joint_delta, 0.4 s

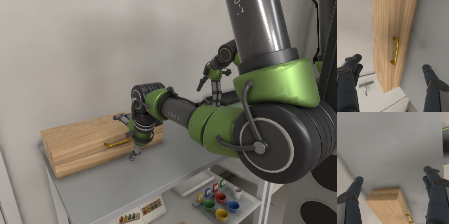R joints -8 -20 133 -18 -62 -154, 438 -203 1048, 26 0 -97, -93 26 -25, 126, tips 0 -75 145, 12 74 147, -12 74 147. L joints -2 -31 124 -1 -73 3, 425 215 977, 87 1 -50, -50 -1 -87, 126, tips 0 75 145, 12 -74 146, -12 -74 146. Torso joints 768. Base. Camera -186 505 1290, 75 -58 -32, -62 -79 -1

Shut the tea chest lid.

Rt500500500i500501499m500500500 L515469549500482484500t500500500i500500500m500500500 B500500500
